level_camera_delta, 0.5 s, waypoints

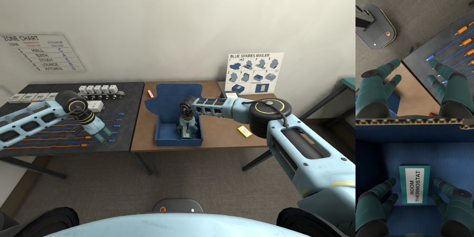R 53 618 395, 0 100 0, -100 0 0, 73, tips 19 -44 131, 19 45 131, -19 44 131, -19 -44 131. L -352 499 282, 0 100 -1, -82 0 57, 56, tips 19 36 131, 19 -36 131, -19 -37 131, -19 36 131. Base. Head 0 52. Camera 1472, 0 79 62, 100 0 0

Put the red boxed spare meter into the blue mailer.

R531402483500486500501t500499500r500499500 L469517527501454500501i500499500m500500500r500501500 B500500500
